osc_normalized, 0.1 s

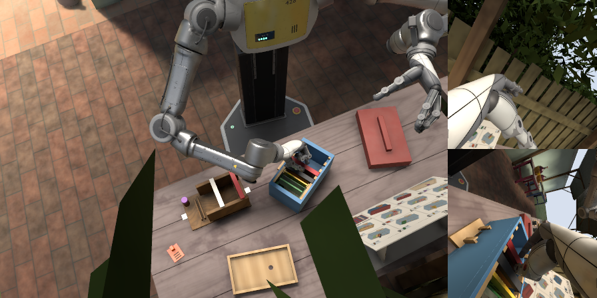R 522 -10 131, 47 42 -78, -64 77 3, 7, tips 16 34 134, 17 66 135, 7 48 68, -11 47 60. L 623 150 594, 42 -85 -30, -91 -40 -13, 104, tips 9 10 133, 25 -112 135, 6 -113 135, -11 -113 131. Base. Camera 1016 -275 1405, -45 0 -90, 22 97 -11

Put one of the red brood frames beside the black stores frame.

[0.000, 0.000, 0.000, 0.000, 0.000, 0.000, 0.85, 0.000, 0.000, 0.000, 0.000, 0.000, 0.000, 0.000, 0.000, 0.007, 0.000, 0.000, 0.000, 0.000, 0.000, 0.000, 0.000, 0.000, 0.000, -1.00, 0.000, 0.000, 0.000, 0.000, 0.000, 0.000, 0.000, 0.000, 0.000, 0.000, 0.000, 0.000, 0.000, 0.000, 0.000]
